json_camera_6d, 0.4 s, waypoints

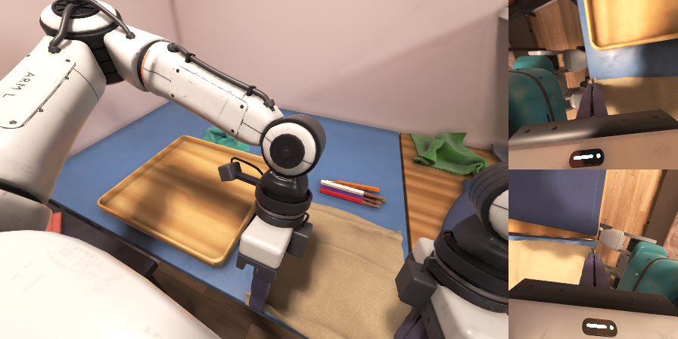R 185 261 276, -15 90 40, -40 32 -86, 2. L 8 206 338, -15 91 40, 40 -32 86, 3. Base. Head 32 42. Camera 397, 0 -74 -67
{"right": {"position": [0.185, 0.261, 0.276], "rotation": [0.906, 0.285, -0.311, -0.396, 0.318, -0.862], "gripper": 0.002}, "left": {"position": [0.008, 0.206, 0.338], "rotation": [-0.907, -0.283, 0.313, 0.396, -0.316, 0.862], "gripper": 0.003}, "base": [0.000, 0.000, 0.000], "head": [0.558, 0.733]}

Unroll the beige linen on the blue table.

{"right": {"position": [0.186, 0.262, 0.277], "rotation": [0.907, 0.284, -0.311, -0.411, 0.436, -0.800], "gripper": 0.019}, "left": {"position": [0.007, 0.207, 0.338], "rotation": [-0.907, -0.281, 0.315, 0.412, -0.434, 0.801], "gripper": 0.021}, "base": [0.000, 0.000, 0.000], "head": [0.561, 0.733]}
